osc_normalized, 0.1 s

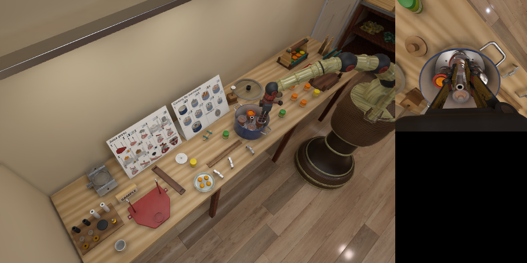R 490 659 120, 0 1 -100, -65 76 1, 19. Base. Camera 53 1702 1435, 41 -40 -82, -69 -72 0

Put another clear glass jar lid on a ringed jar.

[0.015, -0.009, -0.001, 0.000, 0.000, 0.000, 1.00, 0.000, 0.000, 0.000]
